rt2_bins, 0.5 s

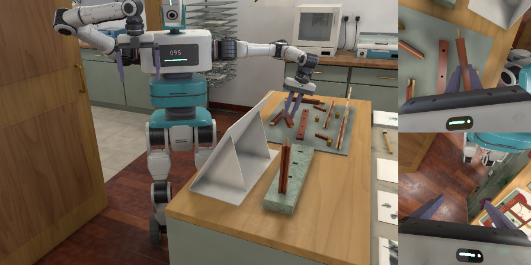R 347 -136 328, 0 0 -100, 0 100 0, 128. L 225 505 92, -2 -26 -97, -11 -96 26, 23. Base. Camera 1600 46 663, -91 3 -42, 5 100 -3

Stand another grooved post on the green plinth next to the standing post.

0 128 128 128 128 128 128 0 137 111 127 72 133 175 255 128 128 128
